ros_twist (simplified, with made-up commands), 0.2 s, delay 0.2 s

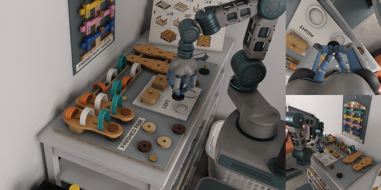R 385 2 98, 0 0 -100, -8 100 0, 5, tips 0 -11 157, 12 0 156, 0 13 156, -12 0 156. Base. Camera 36 1078 876, 34 -73 -59, -88 -47 6

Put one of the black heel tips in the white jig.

twist: {linear: {x: -0.024, y: -0.191, z: -0.002}, angular: {x: 0.00, y: 0.00, z: 0.00}}
gripper: {position: 0.000}
thumb: {thumb_x: 0.000, thumb_y: 0.016, thumb_z: -0.011}
index: {index_x: -0.020, index_y: 0.000, index_z: -0.015}
middle: {middle_x: 0.000, middle_y: -0.020, middle_z: -0.016}
ring: {ring_x: 0.020, ring_y: 0.000, ring_z: -0.016}
cmd_vel: {linear: {x: 0.000, y: 0.000}, angular: {z: 0.00}}
